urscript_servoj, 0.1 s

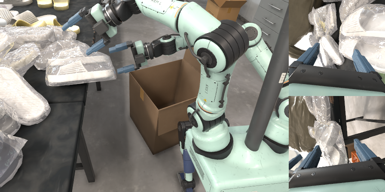R joints -52 53 23 76 -126 -8 -6, 190 486 811, -4 96 -26, 1 -26 -96, 94. L joints 12 -34 -14 102 -71 64 -18, 107 602 947, 0 83 -55, 0 -55 -83, 94. Torso joints 19. Camera -508 471 1232, 74 -12 -66, -12 -99 4
servoj([-0.9099, 0.9170, 0.4010, 1.3218, -2.2044, -0.1341, -0.1028]) # right
rq_move(1) # right
servoj([0.2095, -0.5980, -0.2511, 1.7725, -1.2443, 1.1097, -0.3218]) # left
rq_move(0) # left
set_torso([0.019])

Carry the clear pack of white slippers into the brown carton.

servoj([-0.9603, 0.9446, 0.2503, 1.1750, -2.2791, -0.3474, 0.0224]) # right
servoj([0.2785, -0.6830, -0.0806, 1.9839, -1.2757, 1.1897, -0.1416]) # left
